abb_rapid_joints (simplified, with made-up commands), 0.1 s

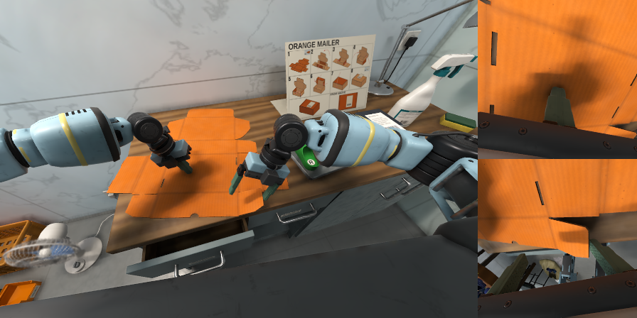R joints 98 41 -82 115 97 -72 72, 394 -74 62, -20 43 -88, -8 -90 -42, 101. L joints -66 146 74 89 103 -60 45, 538 122 17, -1 -32 -95, -8 -95 32, 0. Torso joints 429. Base. Head -8 50. Camera 177 -11 482, 64 -9 -77, -14 -99 0
T_ROB_R: MoveAbsJ [97.8,40.7,-82.1,114.5,97.5,-72.0,71.9], v10, fine, tool0;
T_ROB_R: g_MoveTo 101.3;
T_ROB_L: MoveAbsJ [-66.2,146.1,73.9,89.1,102.9,-59.5,45.4], v10, fine, tool0;
T_ROB_L: g_MoveTo 0.0;
Set_torso [429.5];
Set_base [0.0,0.0,0.0];
Set_head [-7.9,50.0];

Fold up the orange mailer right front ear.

T_ROB_R: MoveAbsJ [94.7,44.0,-79.0,117.0,97.4,-65.3,69.3], v150, fine, tool0;
T_ROB_R: g_MoveTo 100.0;
T_ROB_L: MoveAbsJ [-66.7,146.3,73.8,88.9,103.0,-59.2,45.2], v40, fine, tool0;
T_ROB_L: g_MoveTo 0.5;
Set_base [0.0,-0.2,0.0];
